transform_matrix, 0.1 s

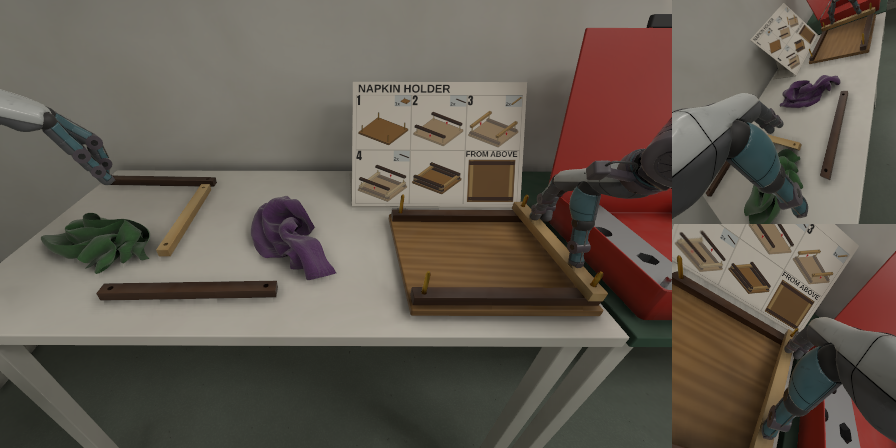R 752 -416 69, 1 1 -100, 100 -6 1, 117, tips 20 -11 153, 29 127 154, 6 126 155. L 676 419 206, 0 -1 -100, -70 71 0, 119, tips 22 14 152, 30 -130 154, 6 -130 154. Base. Head 0 35. Camera 265 2 434, 82 0 -58, 0 -100 0
right matrix: 0.061 0.998 0.008 0.752 0.998 -0.061 0.005 -0.416 0.006 0.008 -1.000 0.069; gripper: 0.117; thumb: 0.020 -0.011 0.153; index: 0.029 0.127 0.154; middle: 0.006 0.126 0.155
left matrix: -0.709 -0.705 -0.001 0.676 -0.705 0.709 -0.007 0.419 0.006 -0.004 -1.000 0.206; gripper: 0.119; thumb: 0.022 0.014 0.152; index: 0.030 -0.130 0.154; middle: 0.006 -0.130 0.154
base: 0.000 0.000 0.000
head: -0.001 0.619

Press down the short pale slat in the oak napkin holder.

right matrix: 0.063 0.998 0.007 0.752 0.998 -0.063 0.000 -0.418 0.001 0.007 -1.000 0.050; thumb: 0.023 -0.011 0.153; index: 0.030 0.128 0.154; middle: 0.006 0.128 0.155
left matrix: -0.709 -0.705 -0.004 0.679 -0.705 0.709 -0.006 0.418 0.007 -0.001 -1.000 0.205
head: 0.001 0.619
